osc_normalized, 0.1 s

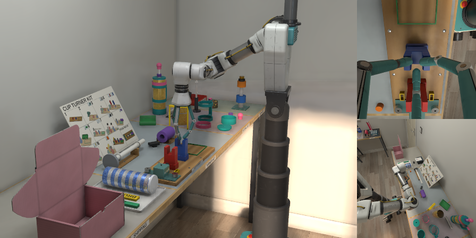R 399 102 124, 0 0 -100, -82 58 0, 14, tips 0 -15 199, 11 6 199, -11 6 199. Base. Camera -274 2149 869, 30 -91 -30, -95 -32 0

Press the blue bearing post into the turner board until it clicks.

[0.000, 0.001, -0.029, 0.000, 0.000, 0.000, 1.00, 0.000, 0.008, 0.005, 0.015, 0.011, 0.005, -0.015, 0.010, 0.005, 0.000, 0.000, 0.000]
